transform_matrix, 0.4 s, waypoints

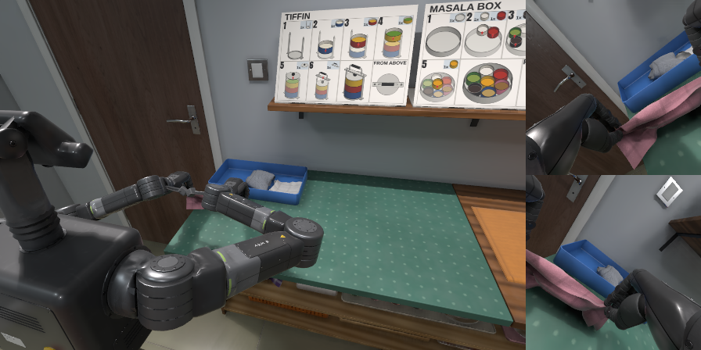R 578 -111 864, 40 0 -92, 92 0 40, 0, tips 15 33 124, 23 45 124, 4 45 125, -13 47 122, -28 49 109. L 578 88 864, 39 0 -92, -92 0 -39, 0, tips 17 -35 124, 22 -50 125, 4 -48 126, -13 -47 122, -27 -49 110. Base. Camera -176 -488 1509, 79 28 -55, 29 -96 -7
right matrix: 0.001 0.917 0.398 0.578 1.000 0.000 -0.003 -0.111 -0.003 0.398 -0.917 0.864; gripper: 0.000; thumb: 0.015 0.033 0.124; index: 0.023 0.045 0.124; middle: 0.004 0.045 0.125; ring: -0.013 0.047 0.122; little: -0.028 0.049 0.109
left matrix: -0.002 -0.919 0.395 0.578 -1.000 0.003 0.000 0.088 -0.001 -0.395 -0.919 0.864; gripper: 0.000; thumb: 0.017 -0.035 0.124; index: 0.022 -0.050 0.125; middle: 0.004 -0.048 0.126; ring: -0.013 -0.047 0.122; little: -0.027 -0.049 0.110
base: 0.000 0.000 0.000

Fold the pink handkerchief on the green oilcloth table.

right matrix: 0.000 0.905 0.426 0.526 1.000 0.000 -0.001 -0.111 -0.001 0.426 -0.905 0.821; thumb: 0.017 0.052 0.117; index: 0.020 0.037 0.120; middle: 0.005 0.042 0.122
left matrix: -0.003 -0.903 0.430 0.526 -1.000 0.002 -0.002 0.088 0.001 -0.430 -0.903 0.821; thumb: 0.017 -0.055 0.117; index: 0.020 -0.038 0.121; middle: 0.005 -0.041 0.122; ring: -0.013 -0.048 0.122
